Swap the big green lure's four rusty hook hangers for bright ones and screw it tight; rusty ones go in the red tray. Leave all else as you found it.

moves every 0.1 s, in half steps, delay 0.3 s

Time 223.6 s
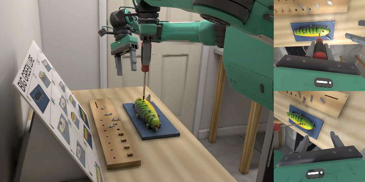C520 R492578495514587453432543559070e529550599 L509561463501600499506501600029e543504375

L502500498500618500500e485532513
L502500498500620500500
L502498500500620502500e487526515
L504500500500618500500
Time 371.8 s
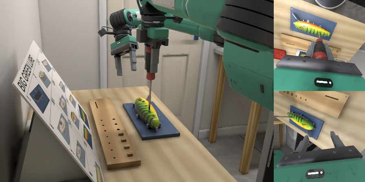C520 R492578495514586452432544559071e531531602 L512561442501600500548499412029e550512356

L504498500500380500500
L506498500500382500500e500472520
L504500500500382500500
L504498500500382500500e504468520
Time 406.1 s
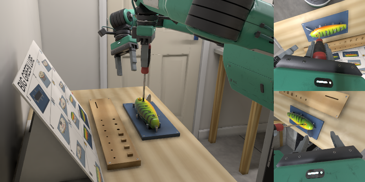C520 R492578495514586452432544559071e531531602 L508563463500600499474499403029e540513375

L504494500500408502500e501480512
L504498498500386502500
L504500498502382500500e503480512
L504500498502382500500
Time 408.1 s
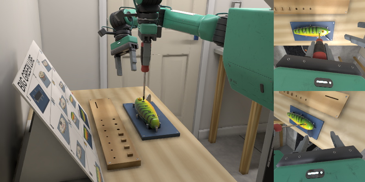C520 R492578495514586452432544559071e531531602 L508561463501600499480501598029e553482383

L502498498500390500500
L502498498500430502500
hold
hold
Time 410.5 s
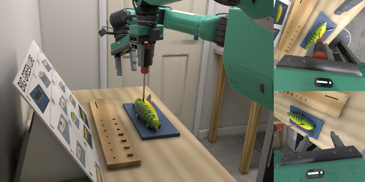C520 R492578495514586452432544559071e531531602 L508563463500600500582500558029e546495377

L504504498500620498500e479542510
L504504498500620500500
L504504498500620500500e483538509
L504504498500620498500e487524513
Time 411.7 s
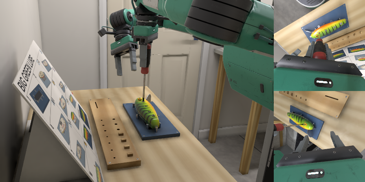C520 R492578495514586452432544559071e531531602 L508563463501600500459500409029e540513375

L504498498500386500500e503476514
L504498498500382500500
L504500498500382500500
L504500498500382500500
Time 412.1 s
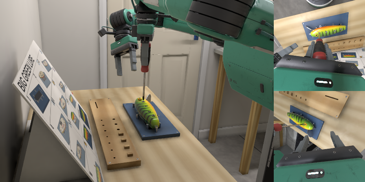C520 R492578495514586452432544559071e531531602 L508561463501600500500500400029e541511375

L504500498500382500500
L504498498500382500500e503476516
L504498498500382500500
L504498498500382500500e506472520
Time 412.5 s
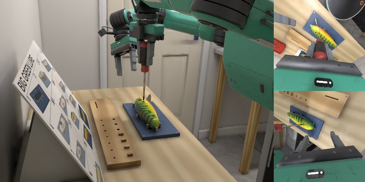C520 R492578495514586452432544559071e531531602 L508561463501600500578499437029e542506375

L506500500500382500500
L504498500500382500500e506470524
L504498500500382500500
L504498498500380500500e508468527
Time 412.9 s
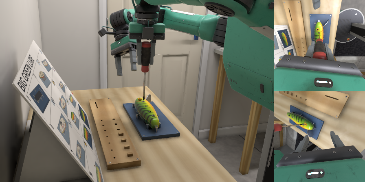C520 R492578495514586452432544559071e531531602 L508561463501600500598499521029e545500376

L504500498500380500500
L502500500500382502500e511466531
L502500500500382500500
L504498500500382500500e511466537
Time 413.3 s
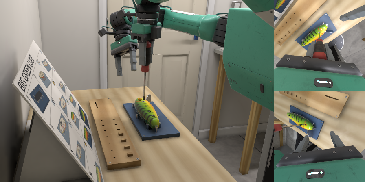C520 R492578495514586452432544559071e531531602 L508561463501600500545500589029e548491378

L504498498500382500500
L502498498500382502500e516464543
L502500498500382502500
L502498498500388500500e514470547
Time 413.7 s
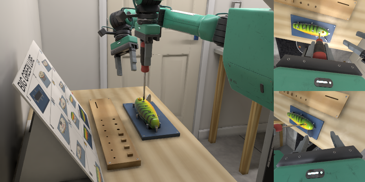C520 R492578495514586452432544559071e531531602 L508561463501600499459501591029e553482383

L504498498500430500500
hold
hold
L502500498500500500500
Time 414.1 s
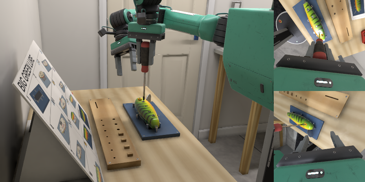C520 R492578495514586452432544559071e531531602 L508561463501600499405501531029e559473390

hold
hold
L504504500
L504508500
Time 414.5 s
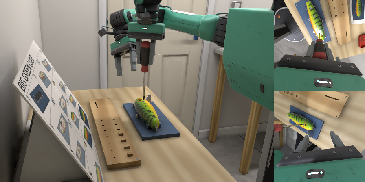C520 R492578495514586452432544559071e531531601 L508561463501600499404501527029e560471391

L504508498
L504508498500508500500
L504506498502548500500
L504504498502594500500e462548481
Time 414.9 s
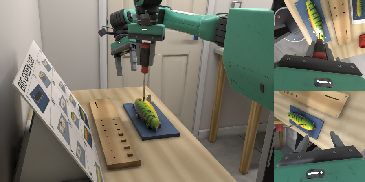C520 R492578495514586452432544559071e531531602 L508562463501600499404501528029e559472391

L504504498502616498500
L504504498500618498500e460560479
L504504498500620500500
L504504498502620500500e465558485
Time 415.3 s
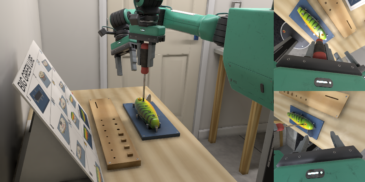C520 R492578495514586452432544559071e531531602 L508563463500600499419501559029e556476388

L504504498502620498500
L504504498500620498500e467554493
L504504498500620498500
L504504498500620500500e474550498
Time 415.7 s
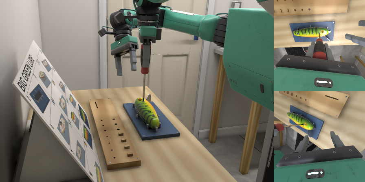C520 R492578495514586452432544559071e531531602 L508563463500600499506501600029e551485381

L504504498502618498500
L504504498500620498500e476548502
L504504498500620498500
L504504498500620498500e478544506
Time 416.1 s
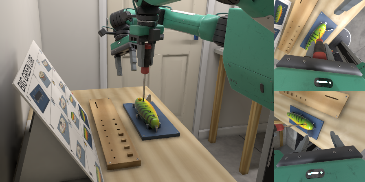C520 R492578495514586452432544559071e531531602 L508563463500600499582500557029e547494378

L504504498502620498500
L504504498502620498500e481542508
L504504498500618500500
L504504498500620500500e483538511
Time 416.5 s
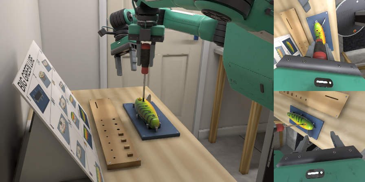C520 R492578495514586452432544559071e531531602 L508563463500600499599499483029e544502376

L502504498500620498500
L502504498500620498500e485536511
L504504498500620500500
L504502498500612500500e487530513
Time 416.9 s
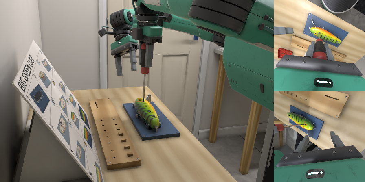C520 R492578495514586452432544559071e531531602 L508563463500600499539499408029e541509375

L502496498500570500500
L502490498500518500500
L504488498500456500500
L504494498500406500500e501482512
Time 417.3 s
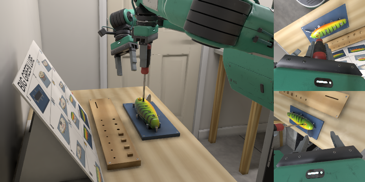C520 R492578495514586452432544559071e531531602 L508563464501600499459500409029e540515375

L504498498500386500500
L504498498500382500500e503476512
L504500498500382500500
L504498498500382502500e503476514
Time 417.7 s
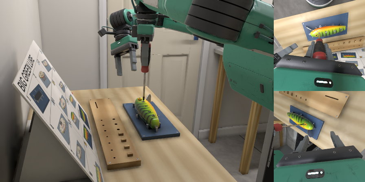C520 R492578495514586452432544559071e531531602 L508561463501600499500499400029e540513375

L504498498500382500500
L504498498500382500500e503474518
L504500500500382500500
L504500500500382500500e506470522
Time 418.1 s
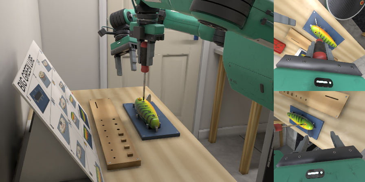C520 R492578495514586452432544559071e531531602 L508561463501600500578499437029e542506375

L504500500500382500500
L504498498500380500500e508470521
L504498498500382500500
L504498500500382500500e508468525
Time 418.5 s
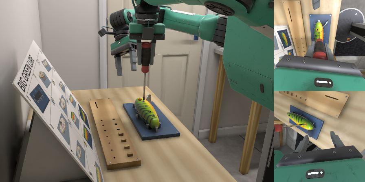C520 R492578495514586452432544559071e531531602 L508561463501600500598499521029e545499376

L504500500500382500500
L504500500500382502500e511466531
L504500500500382502500
L504498498500380500500e513466537
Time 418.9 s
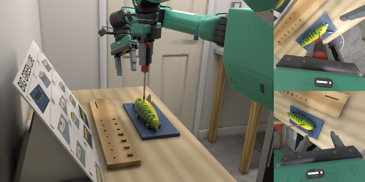C520 R492578495514586452432544559071e531531602 L508561463501600500545500589029e548491379

L502498498500380500500
L502498500500382500500e514466543
L502498500500382502500
L502498498500390502500e516470547
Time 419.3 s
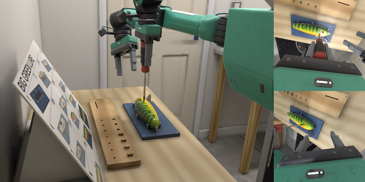C520 R492578495514586452432544559071e531531602 L509562463501600499469501595029e553482383

L502500498500432500500
L502498498500476500500
hold
hold
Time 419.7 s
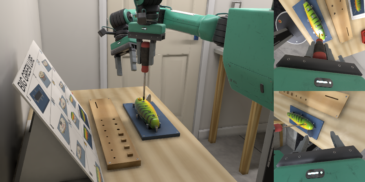C520 R492578495514586452432544559071e531531602 L508561464501600499405501532029e559472390

L504504498
L504508498
L504510498
L504508498500508500500
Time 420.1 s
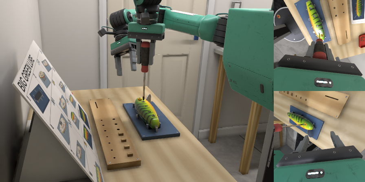C520 R492578495514586452432544559071e531531601 L508561463501600499404501528029e560471391

L504504498500548500500
L504504498500592500500e462546481
L504504498502614500500
L504504498502620498500e460558477
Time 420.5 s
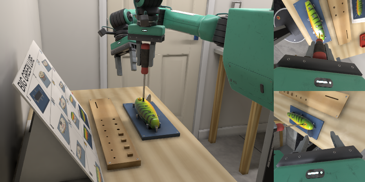C520 R492578495514586452432544559071e531531601 L508563463501600499405501530029e559472391

L504504498500620498500
L504504498500620498500e465558487
L504504498502620498500
L504504498502620498500e469554491
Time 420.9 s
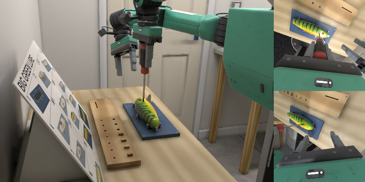C520 R492578494514586452432544559071e531531601 L508563463500600499463501593029e554480384

L504504498502620498500
L506504498500620500500e472552496
L506504498500618500500
L504504498500620498500e476548502
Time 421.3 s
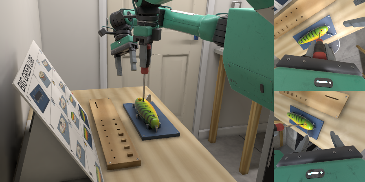C520 R492578495514586452432544559071e531531602 L508563463501600500549500587029e549490379

L502504498500620498500
L504504498500620498500e478546504
L504504498500620498500
L504504498500620498500e481542508
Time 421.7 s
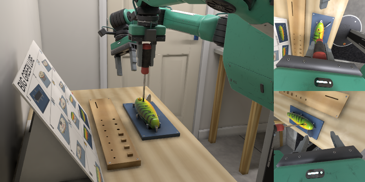C520 R492578495514586452432544559071e531531602 L508563463500600499599500516029e545498377

L504504498500618498500
L504504498500620498500e483538509
L504504498500620498500
L504504498500620498500e485536511
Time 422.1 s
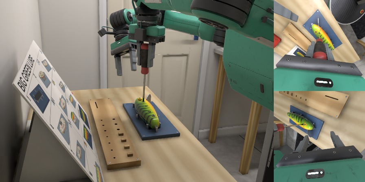C520 R492578495514586452432544559071e531531602 L508563463500600499575499434029e542506375

L504504498500620498500
L504502498500612498500e487530513
L504496498500570500500
L504490498500518500500
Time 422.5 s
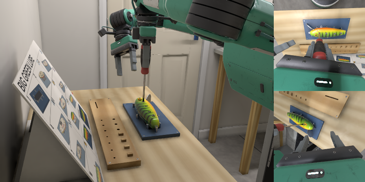C520 R492578495514586452432544559071e531531602 L508563463500600499495499400029e540512375

L504488498500454500500
L504494498500406500500e501480514
L504498498500386500500
L504498498500382500500e503478512
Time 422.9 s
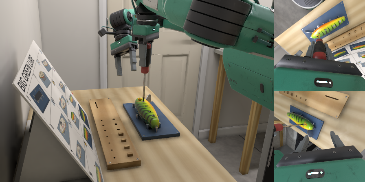C520 R492578495514586452432544559071e531531602 L508562463501600499461500408029e540515375

L504500498500382500500
L502500498500382500500e503476514
L504498500500382500500
L504498500500382502500e505474516
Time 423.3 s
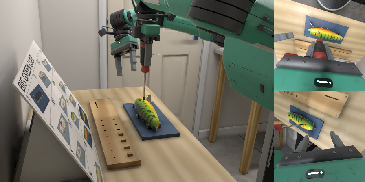C520 R492578495514586452432544559071e531531602 L508561463501600499543499410029e541509375

L506500498500382500500
L504498498500380500500e506472520
L502498498500382500500
L504498500500382500500e506470524
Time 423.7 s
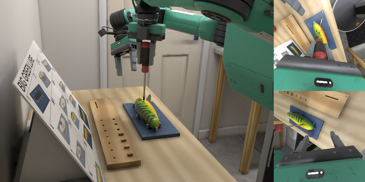C520 R492578495514586452432544559071e531531602 L508562463501600500594499466029e543503376

L504500500500382500500
L504500500500382500500e508468527
L504500500500382500500
L504498498500380502500e511466531
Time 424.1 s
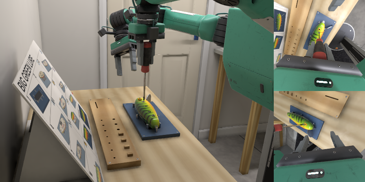C520 R492578495514586452432544559071e531531602 L509561463501600500586499552029e546495377

L502498498500380502500e513464535
L502498498500382500500
L502498500500382500500e511468541
L502500500500382500500
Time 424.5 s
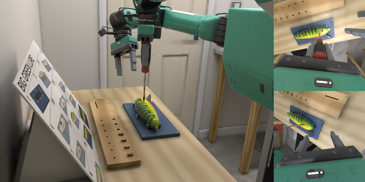C520 R492578495514586452432544559071e531531602 L509562463501600499502500600029e551486381

L504498498500382502500e516464547
L504498498500390502500
L502498498500430502500
L502500498
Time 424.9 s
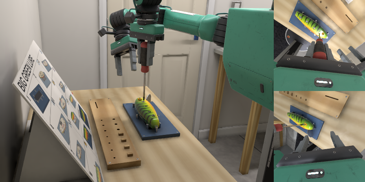C520 R492578495514586452432544559071e531531601 L508562464501600500424501565029e556477387

L502500498500496500500
hold
hold
L504504500
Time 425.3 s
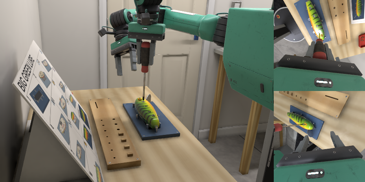C520 R492578495514586452432544559071e531531602 L508561463500600499404501528029e560471391

L504508498e487512515
L504508498e487512515
L504506498500508500500e483516511
L504506498502548500500e471532494
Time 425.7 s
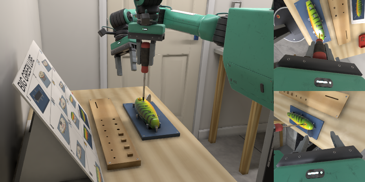C520 R492578495514586452432544559071e531531602 L508562464500600499404501527029e559471391

L504504498502594500500
L504504498500616498500e458560473
L502504498500620498500e458560477
L504504498500618498500e462558481
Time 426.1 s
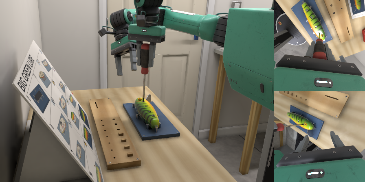C520 R492578495514586452432544559071e531531601 L508563463500600499409501541029e559472391

L504504498502620498500e464558483
L504504498502620498500
L504504498502620498500e467556491
L504504498502620500500
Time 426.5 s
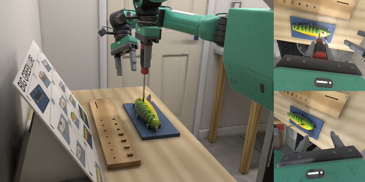C520 R492578495514586452432544559071e531531602 L508563463500600499484501599029e553482383

L504504498500620500500e472552496
L504504498500620500500
L504504498500620498500e474550500
L504504496500618498500
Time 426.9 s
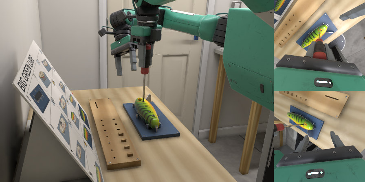C520 R492578495514586452432544559071e531531602 L508563463500600500567500574029e548492379

L504504496500618498500e478546504
L504504498500620498500
L502504498500620498500e481542510
L502504498500620498500
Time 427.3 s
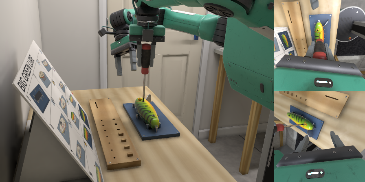C520 R492578495514586452432544559071e531531602 L508563463500600500600500495029e544500376

L504504498500620500500e483538509
L504504498500620500500
L504504498500620500500e485534511
L502504498500618498500
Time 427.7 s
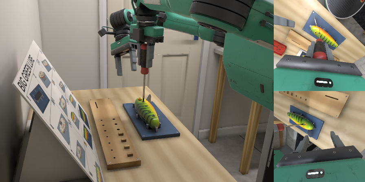C520 R492578495514586452432544559071e531531602 L508563463501600500567499426029e542507375

L502502498500610498500e487530513
L502496498500570500500
L504488498500518500500
L504488498500456500500
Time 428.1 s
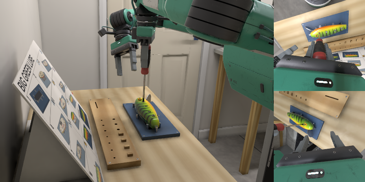C520 R492578495514586452432544559071e531531602 L508563463501600499475500403029e540513375

L504494498500408500500e501480514
L502500498500386500500
L502498498500382502500e503478512
L504500498500382500500
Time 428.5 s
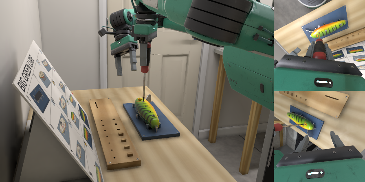C520 R492578495514586452432544559071e531531602 L508562463501600499478500402029e540514375

L504498498500382500500e503476514
L506500498500382500500
L506498498500380500500e505472518
L506500498500380500500
